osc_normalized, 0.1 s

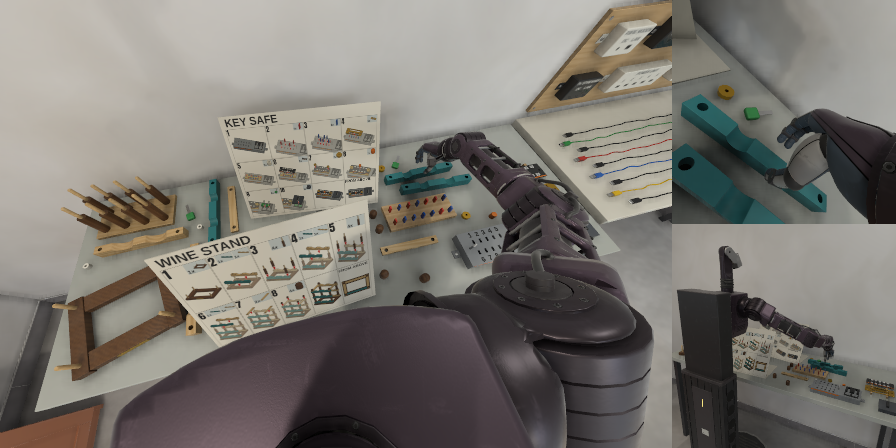R 555 -426 54, 0 0 -100, 100 2 0, 37, tips 13 15 104, 20 64 105, 5 64 105, -8 33 56, -18 33 50. Base. Camera 112 -18 644, 44 -10 -89, -23 -97 0

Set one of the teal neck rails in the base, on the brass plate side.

[-0.003, 0.004, -0.049, 0.000, 0.000, 0.000, 0.15, -0.001, 0.023, 0.000, 0.000, -0.010, 0.000, 0.000, -0.007, 0.000, 0.000, 0.000, 0.000, 0.000, 0.000, 0.000, 0.000, 0.000, 0.000]
